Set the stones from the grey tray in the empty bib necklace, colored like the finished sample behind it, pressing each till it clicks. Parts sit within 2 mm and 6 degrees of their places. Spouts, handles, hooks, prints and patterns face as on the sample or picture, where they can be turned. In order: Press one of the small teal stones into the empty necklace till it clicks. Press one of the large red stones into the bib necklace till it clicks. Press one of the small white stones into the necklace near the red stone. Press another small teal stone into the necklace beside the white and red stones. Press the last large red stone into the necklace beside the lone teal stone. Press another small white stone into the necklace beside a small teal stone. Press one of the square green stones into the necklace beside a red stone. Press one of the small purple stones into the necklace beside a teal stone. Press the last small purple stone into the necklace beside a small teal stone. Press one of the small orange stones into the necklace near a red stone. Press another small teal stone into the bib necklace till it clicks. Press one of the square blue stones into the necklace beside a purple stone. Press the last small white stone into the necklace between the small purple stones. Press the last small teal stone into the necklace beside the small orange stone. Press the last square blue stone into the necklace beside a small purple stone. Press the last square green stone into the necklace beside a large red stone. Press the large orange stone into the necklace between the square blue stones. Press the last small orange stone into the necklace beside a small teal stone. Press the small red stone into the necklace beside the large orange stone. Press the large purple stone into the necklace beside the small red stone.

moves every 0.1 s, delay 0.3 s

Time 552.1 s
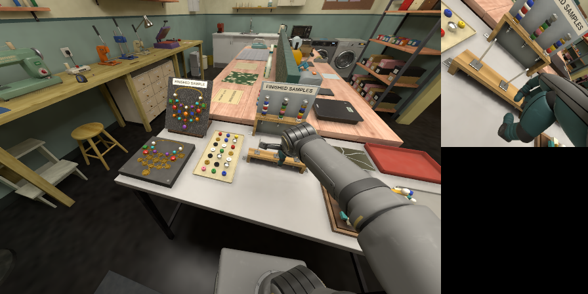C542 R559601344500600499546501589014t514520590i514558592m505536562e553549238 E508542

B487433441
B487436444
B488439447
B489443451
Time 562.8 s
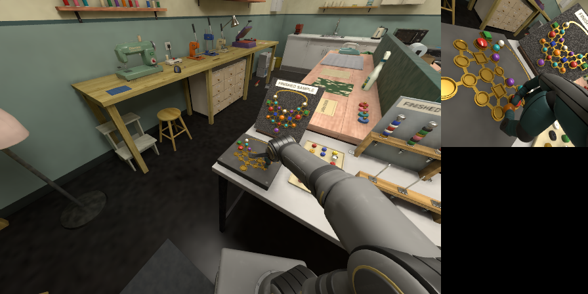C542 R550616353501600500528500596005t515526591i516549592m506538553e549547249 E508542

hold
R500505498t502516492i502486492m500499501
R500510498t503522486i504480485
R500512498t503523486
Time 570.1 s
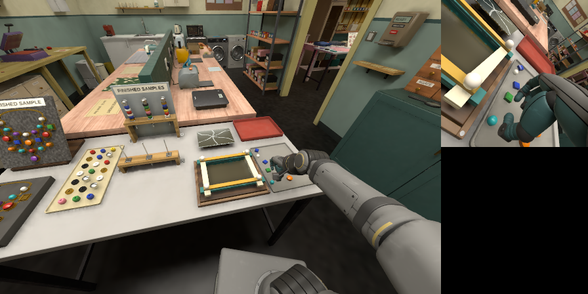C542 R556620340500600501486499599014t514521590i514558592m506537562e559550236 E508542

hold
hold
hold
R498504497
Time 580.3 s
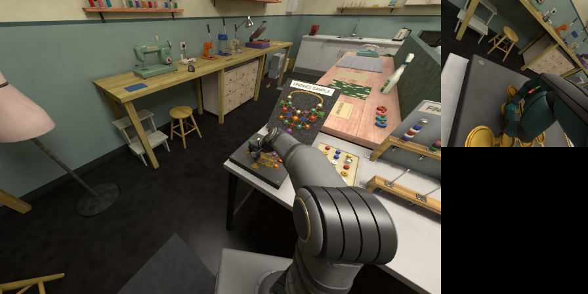C542 R540622369500600501474499596005t514526589i516550591m506538553e540550268 E508542

Rt504522489i505479487
hold
R499509498t502512495i502488494
R499504498t500500499i500499500
R499500498t500499500i500501500
R499498498t500498500i500502500
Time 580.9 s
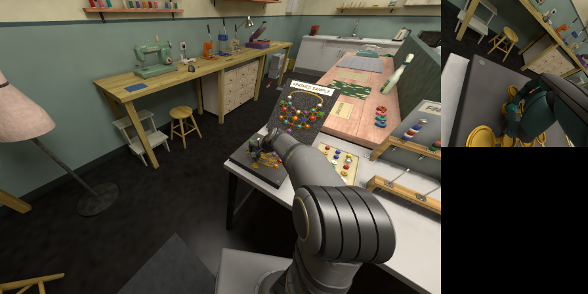C542 R540622369500600501474499596006t514526589i515550591m506538553e540550268 E508542

R499495498t500497500i500503500
R499493497t499497500i499503500
R499490496501496500500t500497501i499506501m500499504
R499486494500490500500t500499501m500500505
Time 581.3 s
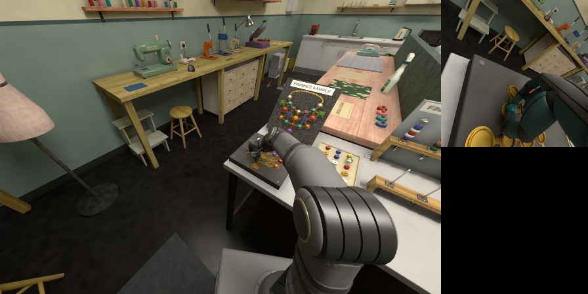C542 R540621369500600500473500596009t514524589i515552591m506538553e541550267 E508542

R500481489500484500500t501500501m500500505
R500477483500482500500m500500505
R499476477500481500500
R499477472500481500500m500499503
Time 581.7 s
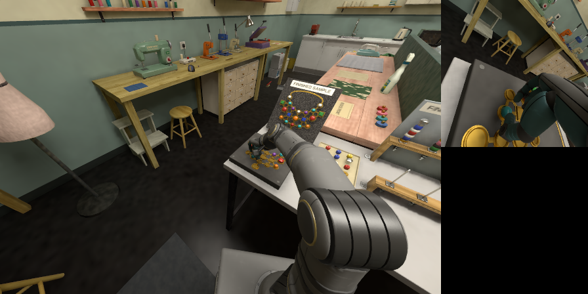C542 R540616367500600500463500593013t513521590i514557592m506537558e542549265 E508542

R500479471500481500500
R499481471500481500500
R499483475499483500500
R499486480499485500500
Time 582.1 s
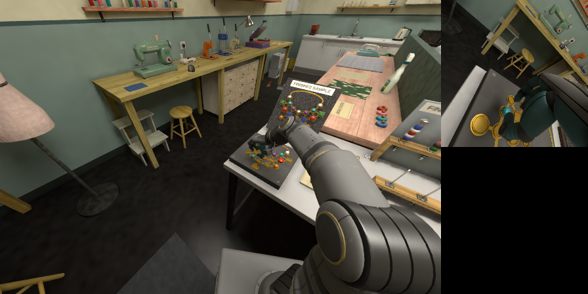C542 R540607358500600501441499581013t514521590i514557592m506536562e547548259 E508542

R500490486499490500500
R500495492500495500500
hold
R499501498
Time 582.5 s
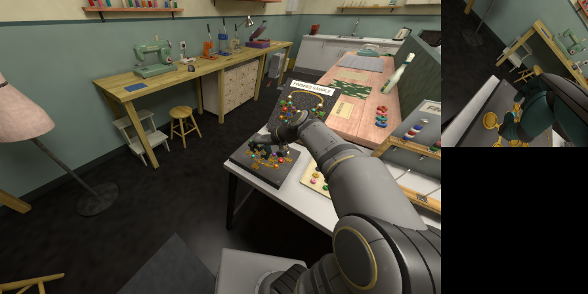C542 R539602351500600500426500567013t514521590i514557592m506536562e549548255 E508542

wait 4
R499501498
hold
hold
B500498499
B499493494
B498486488
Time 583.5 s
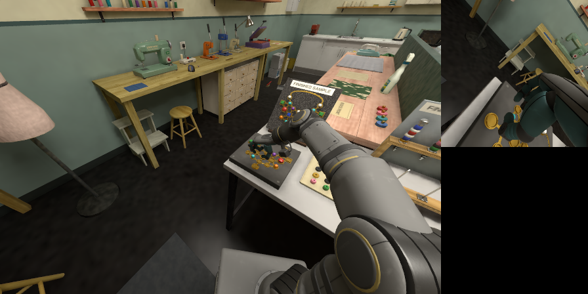C542 R539601351500600500425500567013t514521590i514557592m506536562e549548255 E508542

B497479481
B496472475
B495465470
B493458465
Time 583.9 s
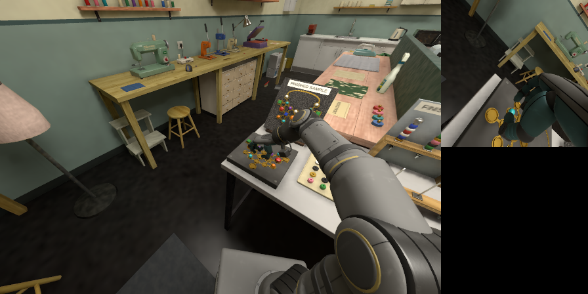C542 R539601350500600500425500567013t514521590i514557592m506536562e551548254 E508542

B492452459
B491447454
B490443450
B489438447
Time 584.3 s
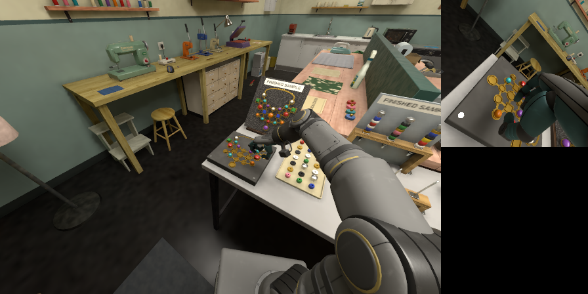C543 R540601350500600500425500567013t514521590i514557592m506536562e553548254 E508542

B488435444
B487432441
B486430439
B486429438
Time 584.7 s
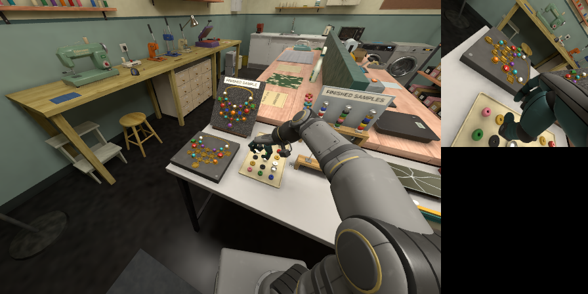C542 R539601350500600500425500567013t514521590i514557592m506536562e553548253 E508542

B486429438
B487429439
B487430439
B487432441
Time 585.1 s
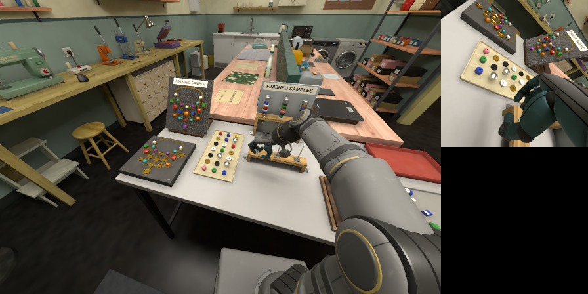C542 R539601350500600500425500567013t514521590i514557592m506536562e553548253 E508542

B488435443
B489438446
B489442449
B490446453
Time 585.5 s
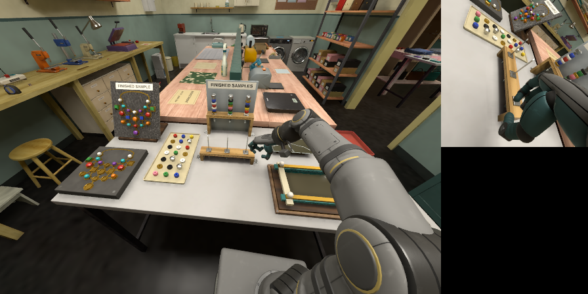C542 R539601350500600500425500567013t514521590i514557592m506536562e553548253 E508542

B491451458
B493457463
B494464469
B496470474
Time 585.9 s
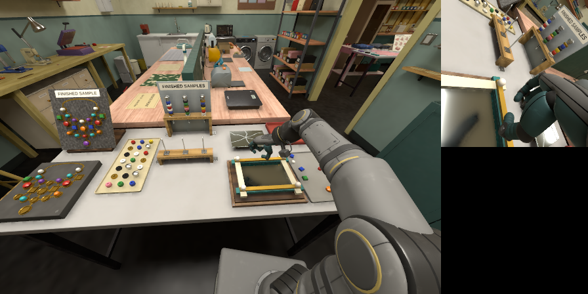C542 R539601350500600500425500567013t514521590i514557592m506536562e552548254 E508542

B497477480
B498484486
B498492493
hold
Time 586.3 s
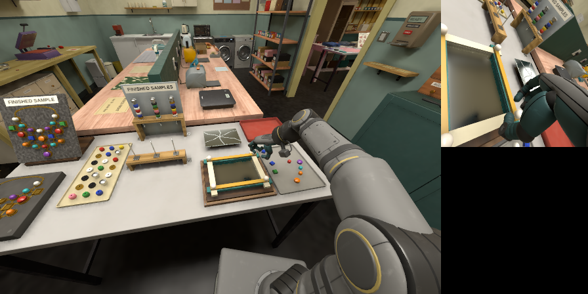C542 R539601350500600500425500567013t514521590i514557592m506536562e550548255 E508542

hold
hold
hold
hold
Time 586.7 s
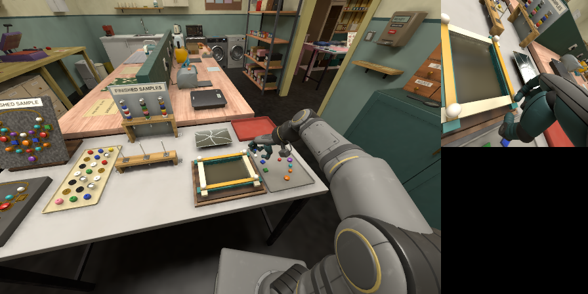C542 R539601350500600500425500567013t514521590i514557592m506536562e549548255 E508542

R501496506500498500500
R503491517500496500500
R506490531500494500500
R509493541500493500500
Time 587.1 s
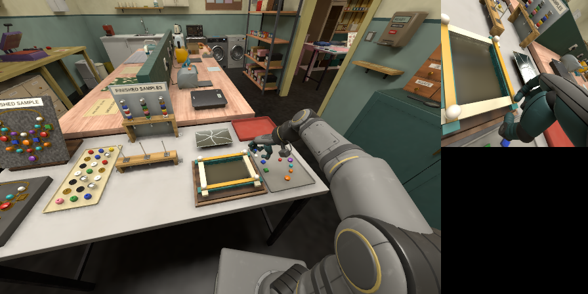C542 R539601351500600500425500566013t514521590i514557592m506536562e549548256 E508542

R510500548500493500500
R510508551500493500500
R509522547501493500500
R509534540501493501500
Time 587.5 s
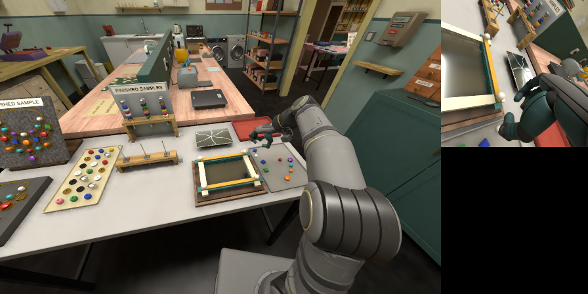C542 R542597366500600500420500560013t514521590i514557592m506536562e542552275 E508542

R507543529501493501500
R505547519501493500500
R502543509501493500500
R501536503501493500500
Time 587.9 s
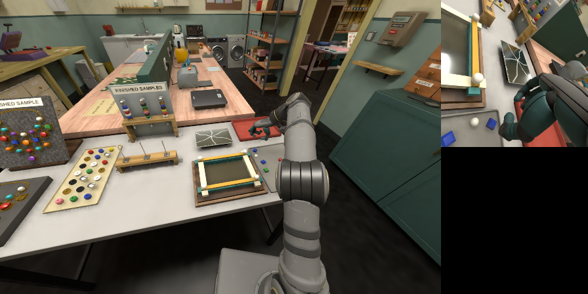C543 R545608382500600499414500551013t514521590i514557592m506536562e544565295 E508542

R500525499500494500500
R501516498500495500500
R500507497
hold
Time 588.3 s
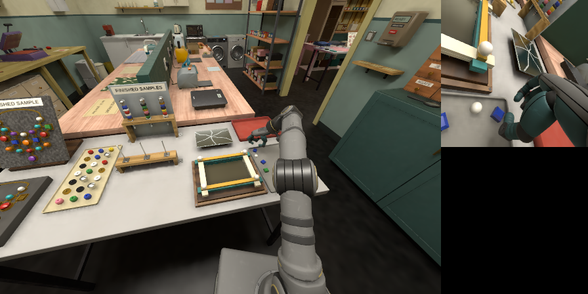C543 R546622386500600500410500543013t514521590i514557592m506536562e546571300 E508542

hold
hold
hold
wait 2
R501500497
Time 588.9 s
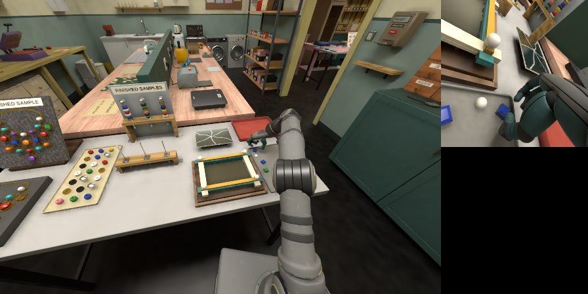C543 R546624386500600500409500541013t514521590i514557592m506536562e546572301 E508542

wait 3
R499507497501499500500
R498512497
R498514497500499500500
R499511497t500503500i500497500e499515511
R500508497t501505500i501495500
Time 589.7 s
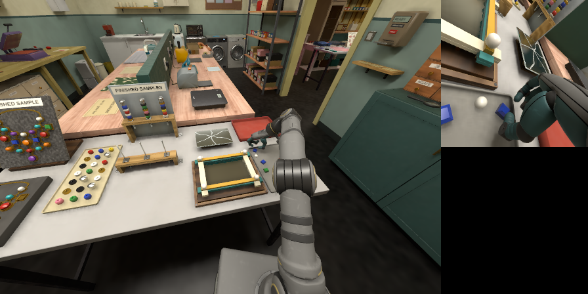C542 R546625386500600500408500540013t514521590i514557592m506536562e546572301 E508542

R500505497i501495500
Rt500500501i501495500
R500502498t499497500i500495500
Rt500499499i500499499
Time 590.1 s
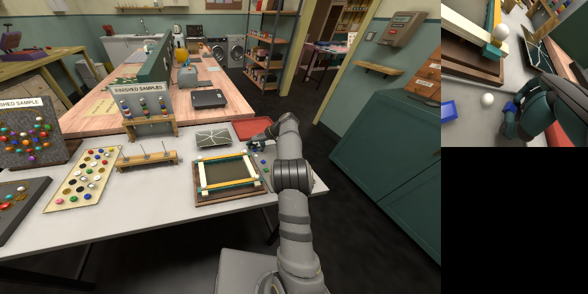C543 R546628385500600500408500540008t515524590i515554592m506536562e545573302 E508542

Rt500504498i500497498m500500498
Rt501508497i501495497m500500497
R500500497i501494497
R500497497t501508497i501492496m500500497
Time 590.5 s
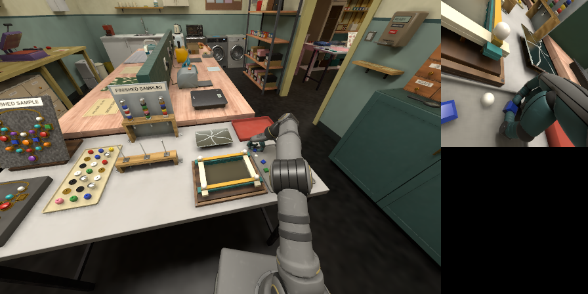C542 R546629386500600500408500540008t514523590i515551591m506536562e545573302 E508542

R500493497t501508497
R500484497500501500500m500500497
R499475496500503500500
R498464495501504500500
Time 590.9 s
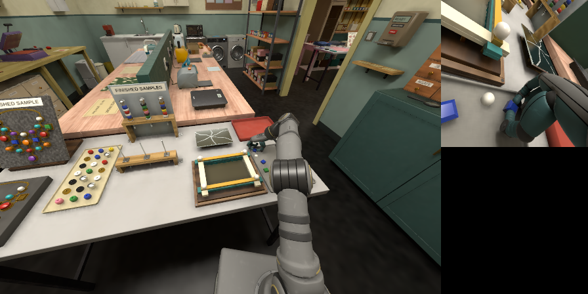C543 R546628385500600500408500540006t515525590i515551591m506536558e545572302 E508542

R496456493501504500500m500500497
R495451491500504500500
R494450489500504500500
R493452489500505500500
